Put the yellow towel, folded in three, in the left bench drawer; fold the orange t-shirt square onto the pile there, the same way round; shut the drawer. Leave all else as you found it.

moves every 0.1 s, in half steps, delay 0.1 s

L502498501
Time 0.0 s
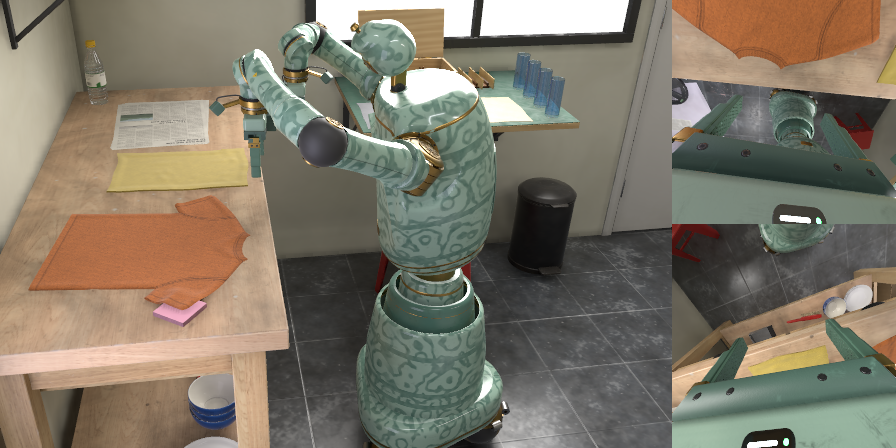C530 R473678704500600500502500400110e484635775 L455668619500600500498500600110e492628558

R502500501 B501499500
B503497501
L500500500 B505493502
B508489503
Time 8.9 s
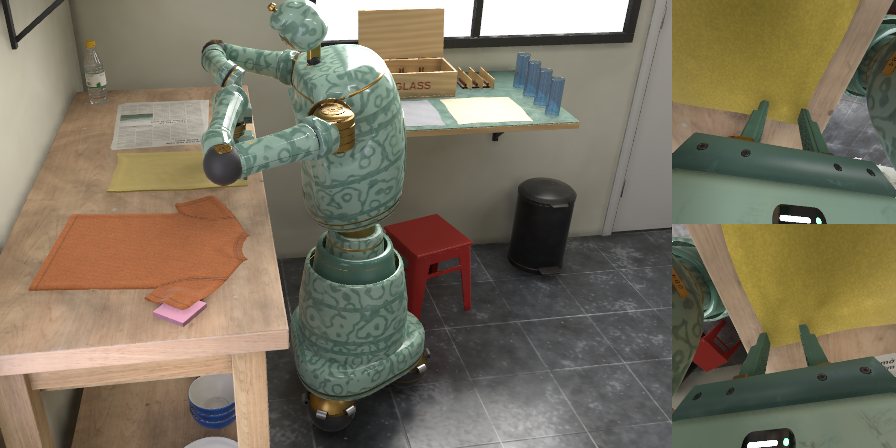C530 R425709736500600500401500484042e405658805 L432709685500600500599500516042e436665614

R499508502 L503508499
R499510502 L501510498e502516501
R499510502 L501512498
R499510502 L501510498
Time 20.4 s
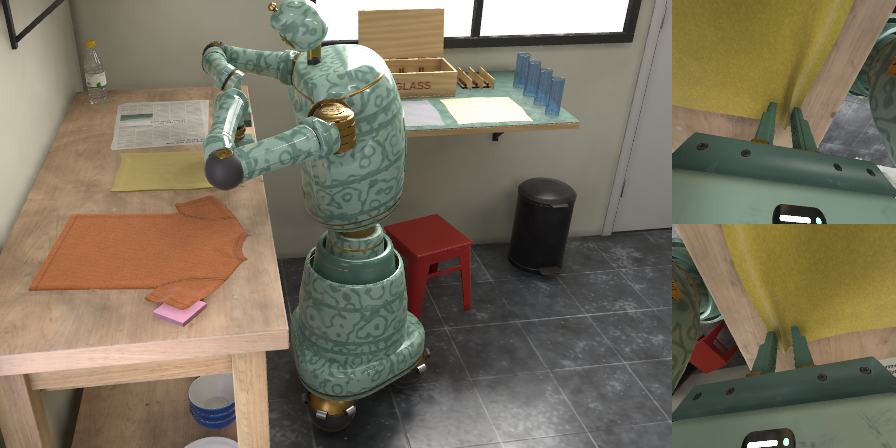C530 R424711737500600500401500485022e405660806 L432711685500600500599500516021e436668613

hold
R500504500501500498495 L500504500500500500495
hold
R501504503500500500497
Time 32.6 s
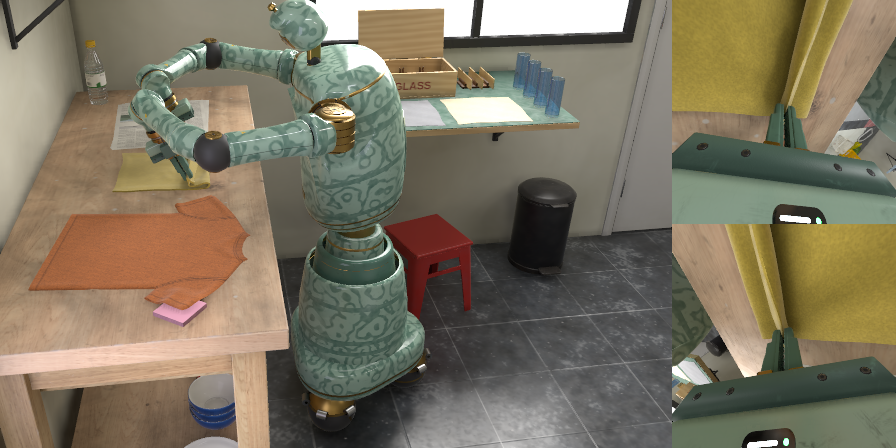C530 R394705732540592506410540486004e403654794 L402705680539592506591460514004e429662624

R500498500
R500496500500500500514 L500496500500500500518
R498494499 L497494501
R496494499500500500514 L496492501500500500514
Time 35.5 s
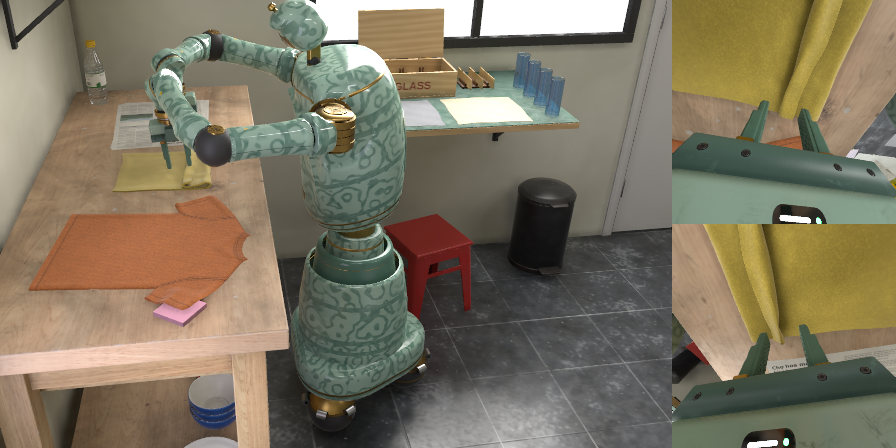C530 R390699728507600501402507484042e404648797 L397698683507600501599493516042e430658622

R516524495497500508500 L514524507499500508500
R509522499499500504500 L509522505
R504522499 L505522504
R502522501 L502522501
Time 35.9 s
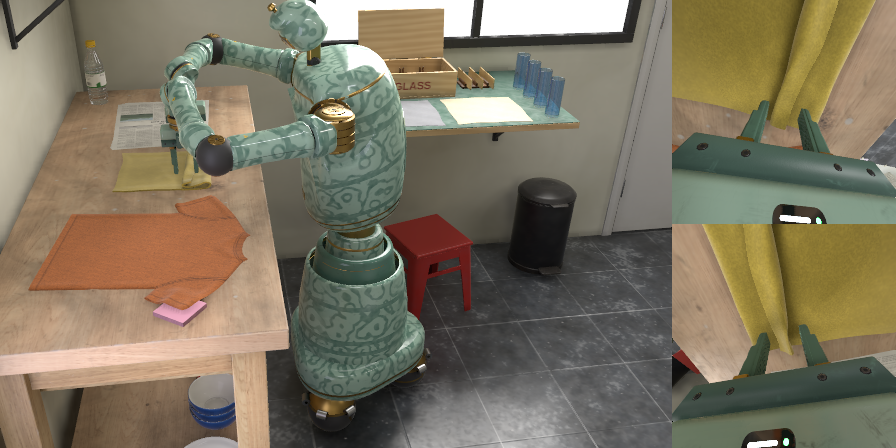C530 R393704727500600500401500484042e404651798 L400704685500600500599500516042e431663621

R502520501 L501520498
R502514501 L503516499
R502512501 L502512501
R498508499 L496508501
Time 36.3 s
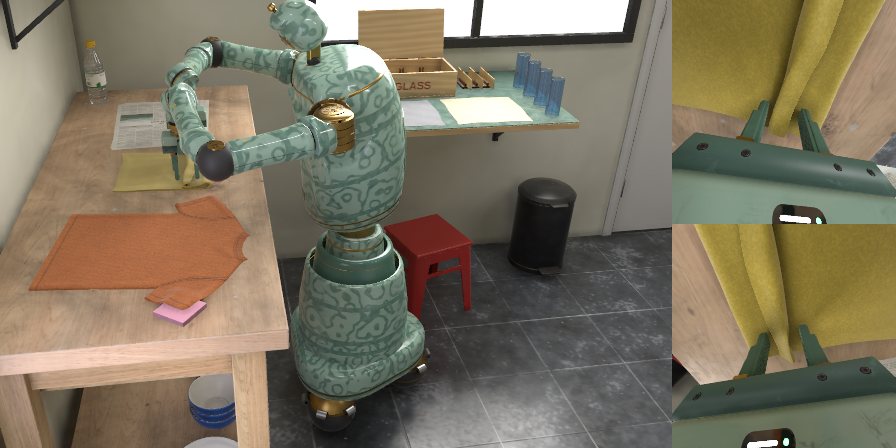C530 R393708727500600500401500484042e403654798 L400708685500600500599500516042e431666621

R492504499 L492504499
R484502499 L484502497
R478502497 L478502497
R474500495 L476502496
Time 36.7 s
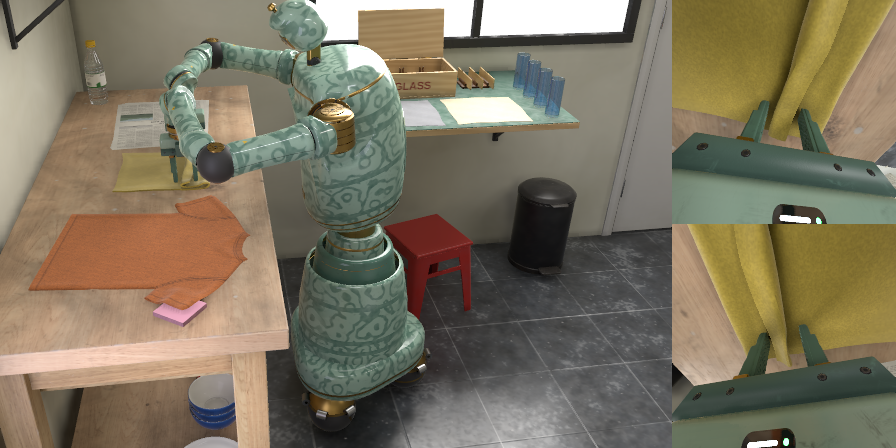C530 R391710727500600500401500484042e403655798 L398709684500600500599500516042e431668621

R474500495 L476500496
R476500496 L476500496
R478500497 L476500496
R476498496 L476500496
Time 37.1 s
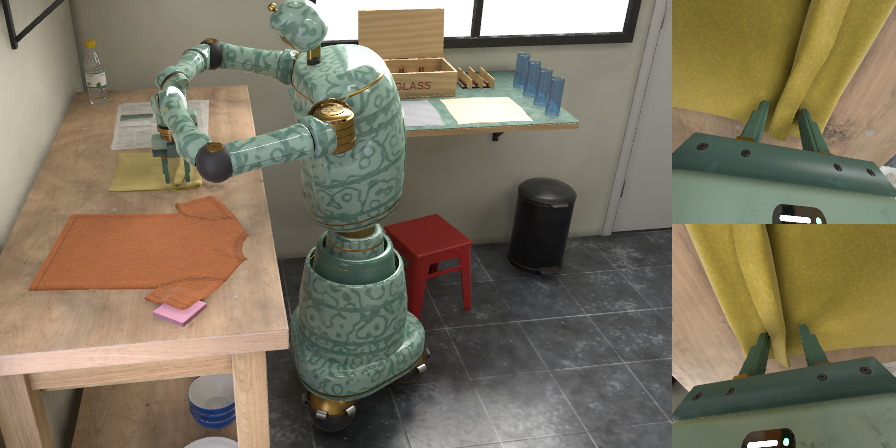C530 R386710726501600500401501484042e403654796 L393710684501600500599499516042e430668623

R477498494 L476498496
R477498494 L476498496
R476500496 L476500496
R476500496 L475500498e495510513
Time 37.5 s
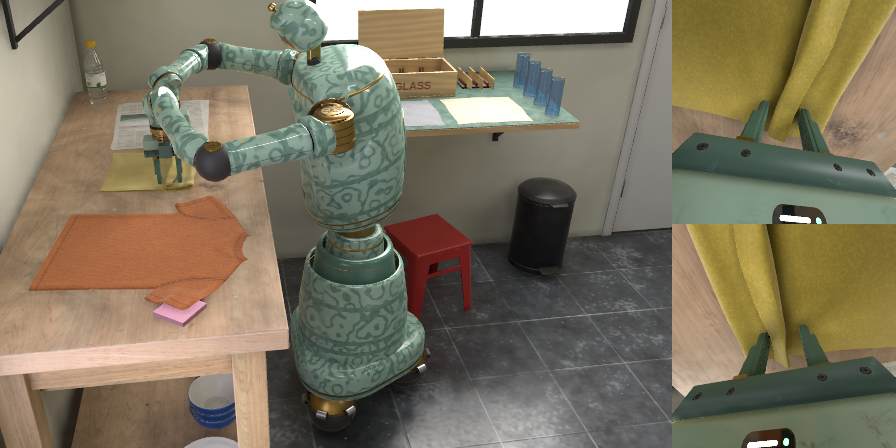C530 R381710725501600500401501484042e402654793 L388710683501600500599499516042e429668625

R476500496e498506489 L476500496
R476498496e498506489 L476500496
R475498498 L478500497499500502497
R477496499 L478496497499500502508
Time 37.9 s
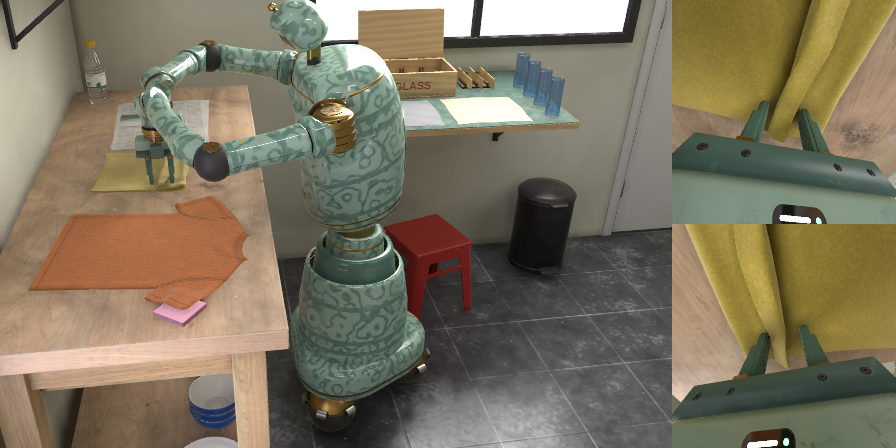C530 R376710724501600500401501484042e402655791 L382710682501600500599499516042e428670628

R479496499499500502497 L479494495
R477492500 L479492495
R477488500 L479488495500500500497
R477486500 L477486492
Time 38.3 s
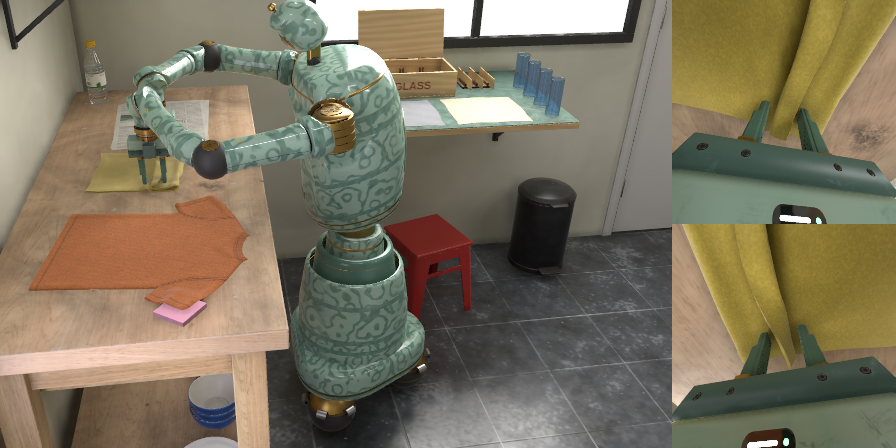C530 R371709724500600500401500484039e402654789 L378709681500600500599500516040e427669630

R478484501500500500496 L477484492
R478484501 L479484493
R478484501 L480482495499500502497
R478484501 L481484493
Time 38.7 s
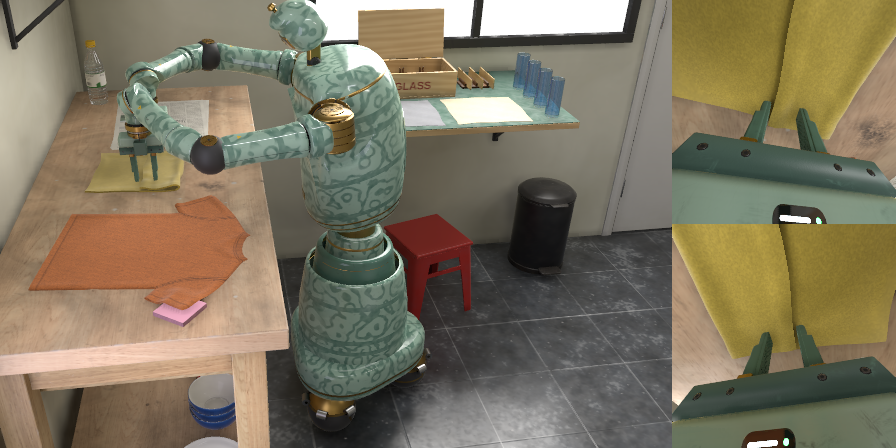C530 R366707724500600500401500484035e402652786 L373706679501600500599499516037e425667633

R480486502499500502497 L481486493
R480490502 L481490493
R480494502 L481494493500500500497
R480498504 L481498493
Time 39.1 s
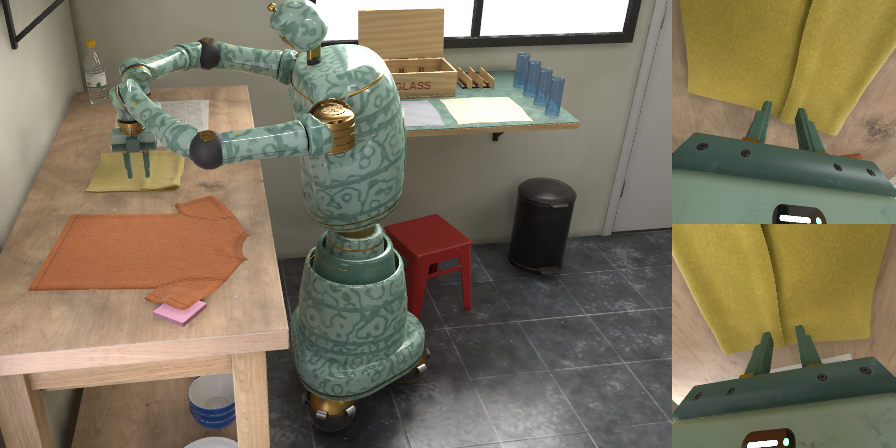C530 R361704724500600500401500484032e402651784 L368703678500600500599500516034e424665635

R478500503 L482500492
R477502505 L480502491
R477504505 L480504491
R479506505 L484506492
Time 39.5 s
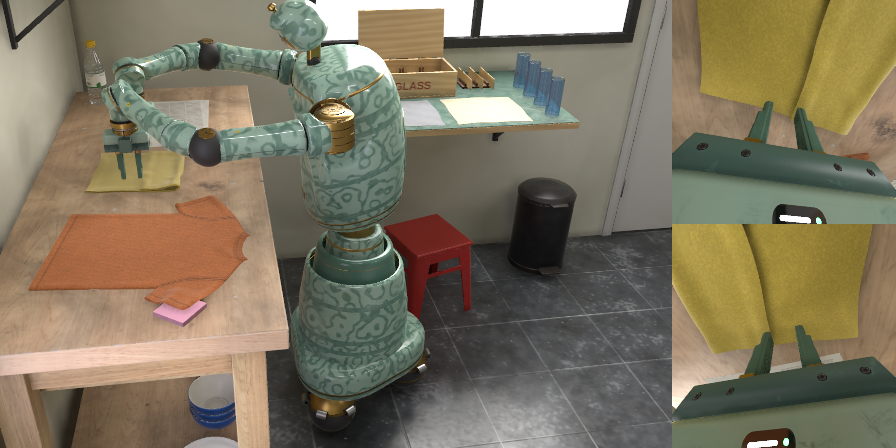C530 R356704725500600500401500484032e402651781 L364704676501600500599499516031e423665639

R484506505500500500500 L486506493
R489504502 L489504494
R493502502 L492502497
hold
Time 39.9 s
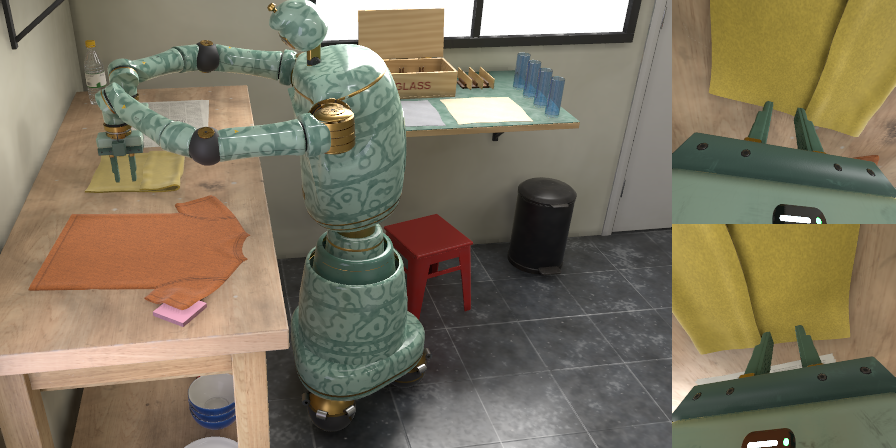C530 R353705726500600500401500484032e402652779 L361705675501600500599499516031e423666641

hold
R500498500
hold
hold
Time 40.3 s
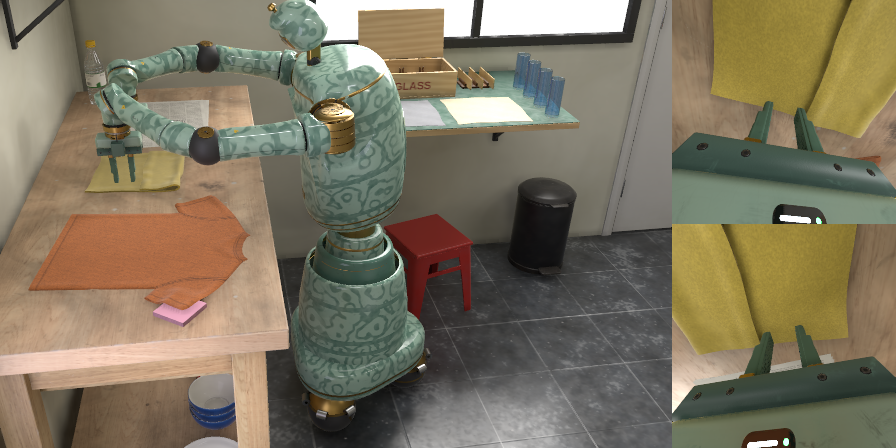C530 R352706726500600500401500484032e402652778 L360705675500600500599500516031e422666642

R502502501 L501502498
R502506501 L501506498
R502514501 L502512501
R502518501 L502516501
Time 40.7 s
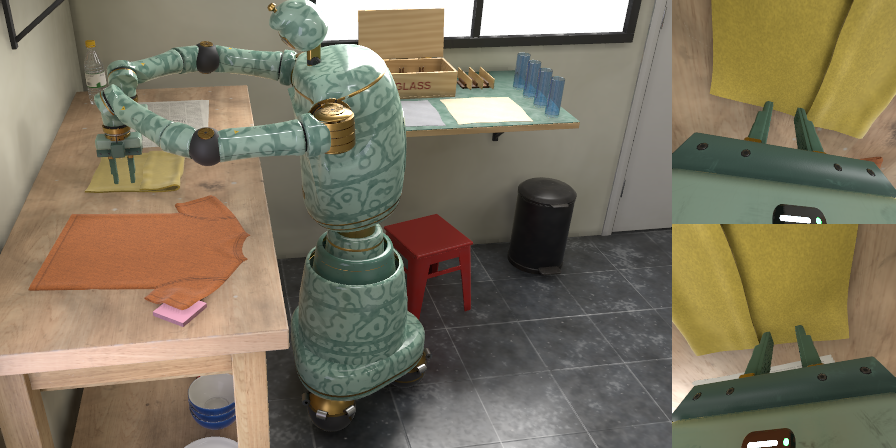C530 R352707726500600500401500484032e402652778 L360706674500600500599500516031e422666642

R502518501 L502518501
R500516500 L502518501
R500514500 L502514501
R502510501 L500510500
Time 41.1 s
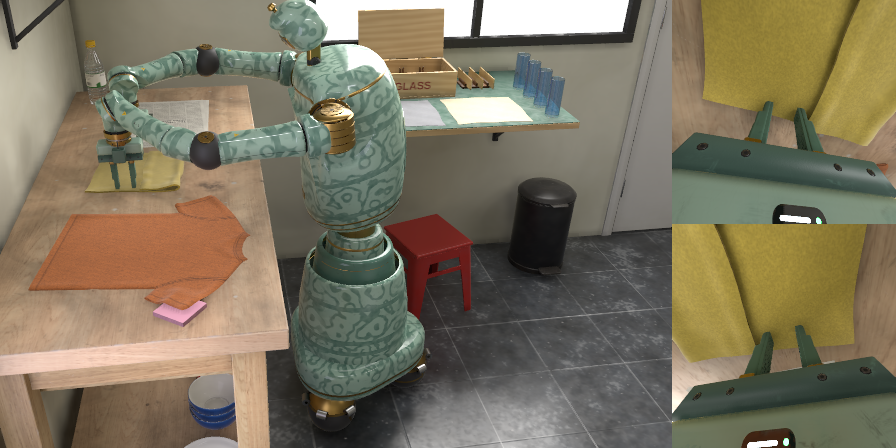C530 R352711726500600500401500484032e401654779 L360710675500600500599500516031e423669641

R503504499 L500504500500500500497
R503502499500500500497 L502504501
R504502499 L506504500
R510502501 L512504502
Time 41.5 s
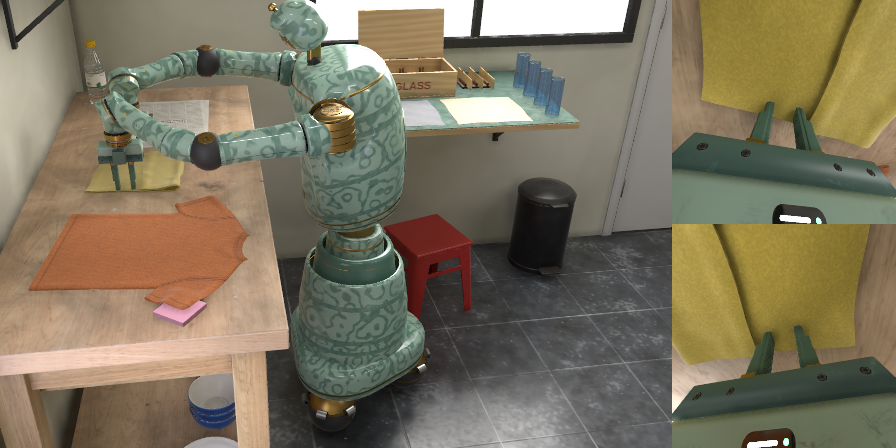C530 R352711726500600500401500484030e401655779 L360711675500600500599500516028e423669641

R520502505 L522504503
R530502506 L530504504
R538502507 L539504505500500500503
R544502507 L546504507
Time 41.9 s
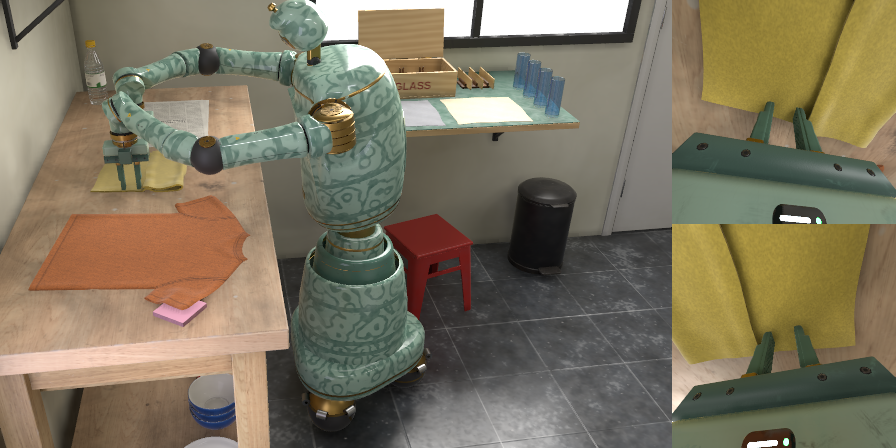C530 R356711727500600500401499484029e401655782 L365711675500600500599500516028e424670637

R550500509 L552504509
R556502509 L558504509501500498497
R558502509 L563504509e516508465
R560502510 L564504509
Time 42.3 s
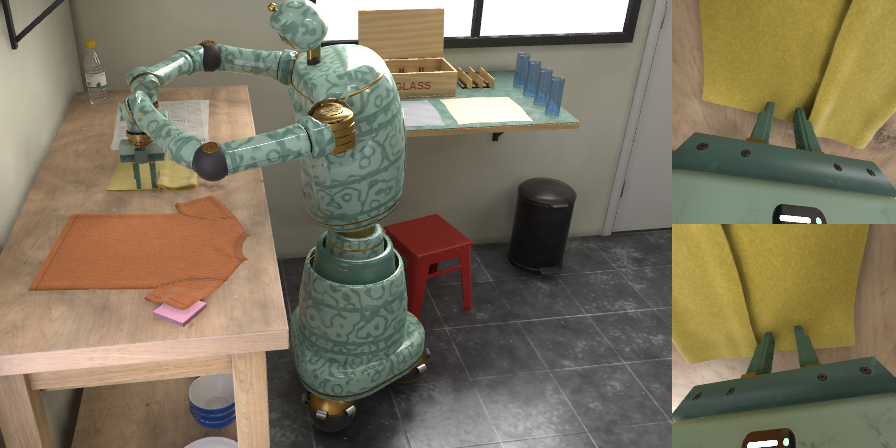C530 R366711728499600499401499484029e402655790 L375711677499600500599501516028e427671630

R562502511e505508534 L564504509
R562502511e505510529 L564504509
R560502510 L564504509
R558502509 L563504509499500497503
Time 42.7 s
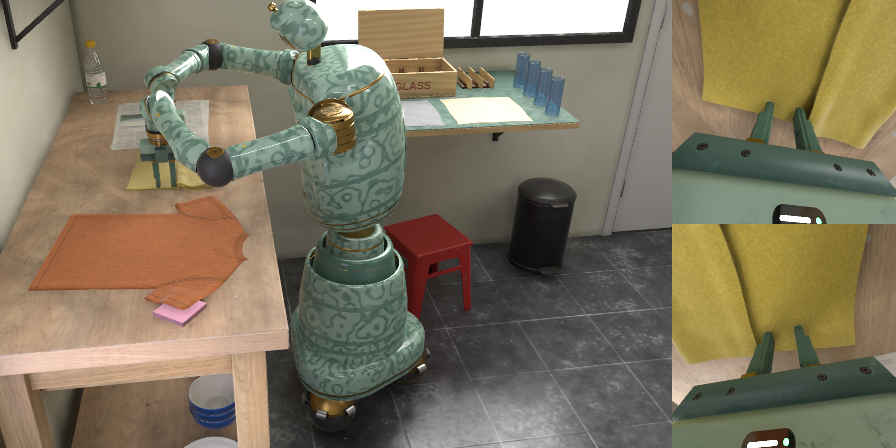C530 R378711730499600499401499484029e403655797 L388711679499600500599501516028e430671623

R554502510 L556504509
R548502508 L552504509
R542502508 L544504507
R534502505503500499500 L536504506
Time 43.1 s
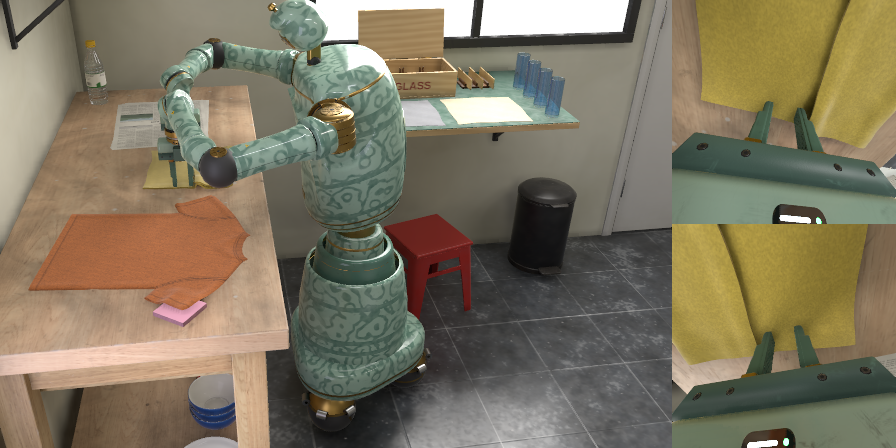C530 R389711732499600499401499484029e404656802 L398711681499600500599501516031e433669619

R526502505 L528504505
R516500503 L520502503
R508498503 L511500499
R504496501 L504496499501500498497
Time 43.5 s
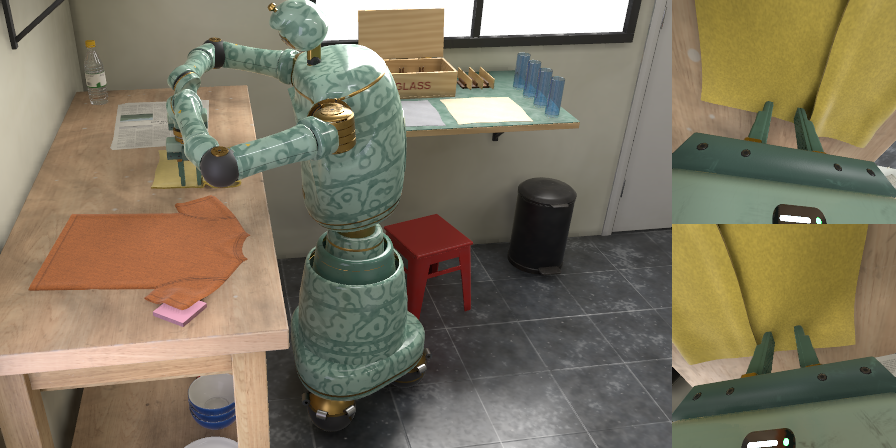C530 R393711732500600500401500484029e405656803 L403711681499600500599501516031e434668617

R500490500 L500490500
R498484499 L498486499
R498480499 L498482499
R498482499 L498482499
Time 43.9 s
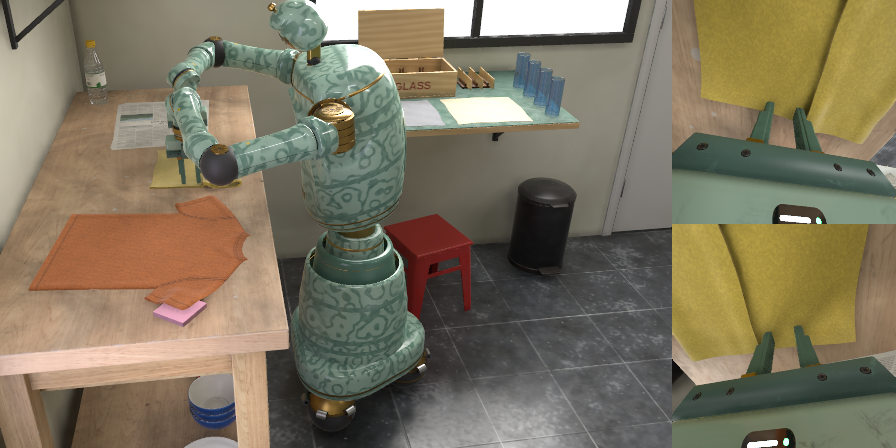C530 R393709732500600500401500484029e405655803 L403709681500600500599500516028e434667617

R496486499 L496486501
R494490498 L494490500
R490494499 L490494499500500500503e499506504
R484498499 L484498497
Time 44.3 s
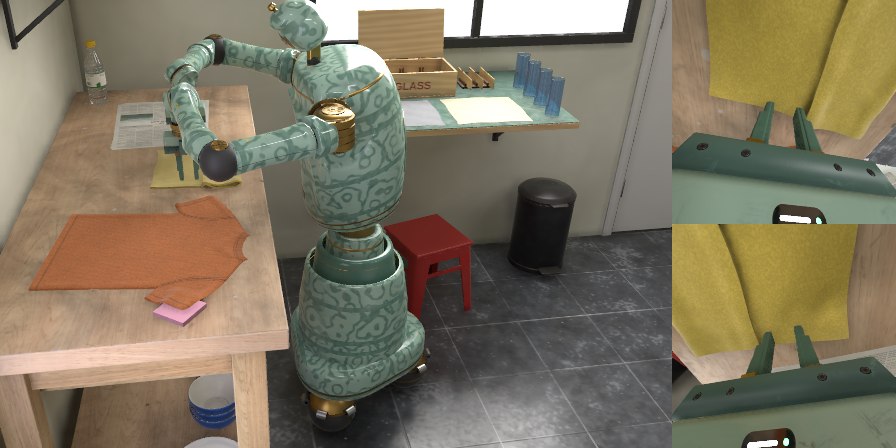C530 R392707732500600500401500484029e405653803 L401706681500600500599500516028e433665618

R476500496 L476500496
R468500493 L470500496
R462498493 L464500494
R461498495 L462500493
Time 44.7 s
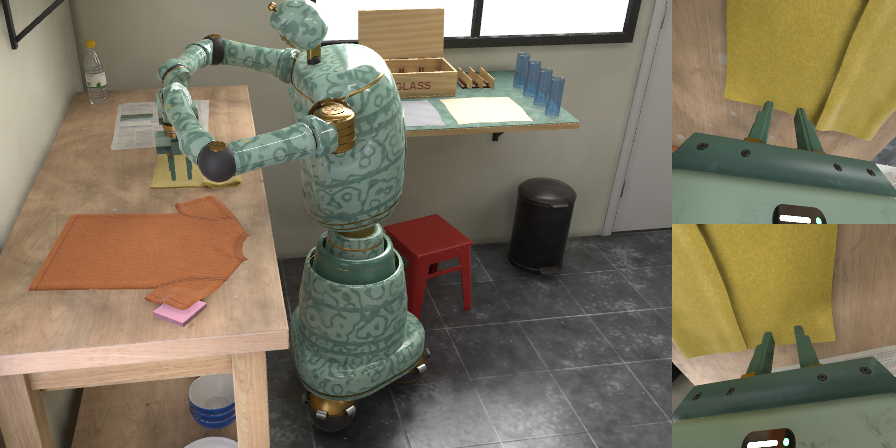C530 R386707731500600500401500484029e404652801 L396706680500600500599500516031e432666619

R464500494 L462498493
R468500495 L466498495
R474498495 L476500496
R484498497 L486500497
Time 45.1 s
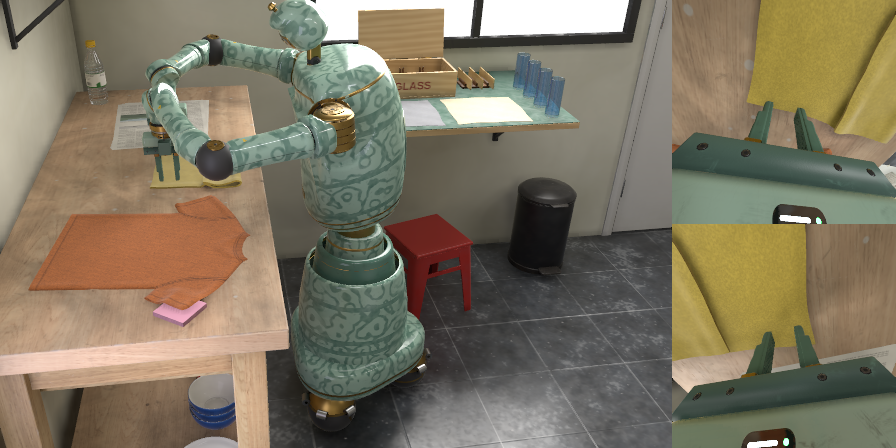C530 R378707730500600500401500484029e404652798 L388706679500600500599500516031e431666622

L494498500
R499500502
hold
hold
